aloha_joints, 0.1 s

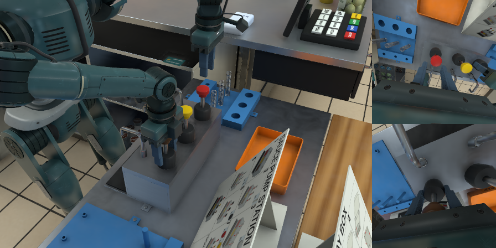R joints 107 25 -121 100 -79 65 74, 454 -99 957, 2 1 -100, 11 99 1, 49. L joints 103 35 -94 98 102 -92 -116, 462 131 1084, -1 -1 -100, 2 -100 1, 34. Torso joints 440. Base. Camera 790 -630 1567, -36 69 -63, 89 45 -1
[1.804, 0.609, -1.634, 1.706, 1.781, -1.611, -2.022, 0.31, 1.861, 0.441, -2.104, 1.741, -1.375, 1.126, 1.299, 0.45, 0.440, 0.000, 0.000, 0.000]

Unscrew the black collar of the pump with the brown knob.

[1.802, 0.610, -1.635, 1.706, 1.779, -1.610, -2.023, 0.31, 1.844, 0.436, -2.086, 1.731, -1.385, 1.155, 0.827, 0.36, 0.441, 0.000, 0.000, 0.000]
